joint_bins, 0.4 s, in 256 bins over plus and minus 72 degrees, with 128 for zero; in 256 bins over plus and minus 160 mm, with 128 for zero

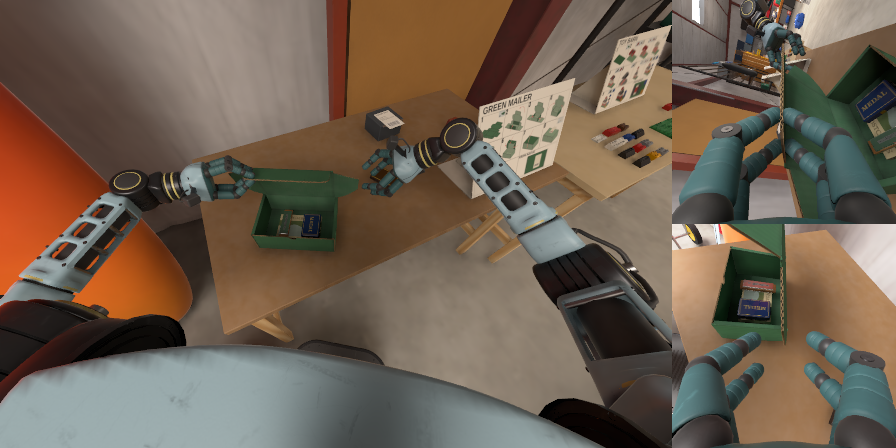R joints 56 26 -52 78 90 -70 25, 555 -5 199, 5 73 -68, 98 11 19, 43, tips 18 -30 131, 19 30 131, -19 30 131, -19 -30 131. L joints -19 57 15 104 138 -57 -66, 467 287 244, 50 -86 -14, -34 -4 -94, 0, tips 19 5 130, 19 -9 132, -19 -7 130, -19 7 132. Torso joints 706. Base. Head 10 57. Camera 122 14 632, 53 9 -84, 17 -98 0

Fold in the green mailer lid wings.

128 128 128 128 128 128 128 100 128 128 128 128 128 128 128 128 128 128 128 128 121 129 139 127 130 121 133 15 128 140 131 128 109 135 128 112 134 128 146 135 128 128 128 128 128 128
